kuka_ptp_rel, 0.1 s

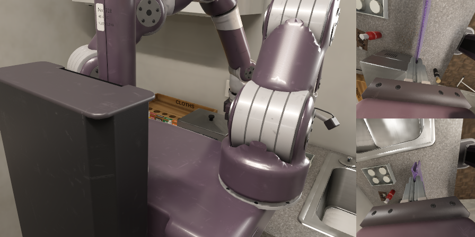R joints -6 35 14 107 -3 17 -82, 468 -153 166, 13 0 -99, -99 0 -13, 4. L joints -25 38 16 96 -8 24 122, 465 16 165, 13 0 -99, -99 1 -13, 4. Torso joints 899. Base. Camera -341 -300 579, 76 51 -40, 58 -81 5

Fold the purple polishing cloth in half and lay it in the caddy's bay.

R: PTP_REL {A1 -0.34, A2 -3.21, A3 1.29, A4 2.05, A5 -6.30, A6 -2.95, A7 6.41}
R: GRIP(0.0)
L: PTP_REL {A1 -0.61, A2 -3.25, A3 1.49, A4 1.84, A5 -6.03, A6 -2.08, A7 6.31}
L: GRIP(0.0)
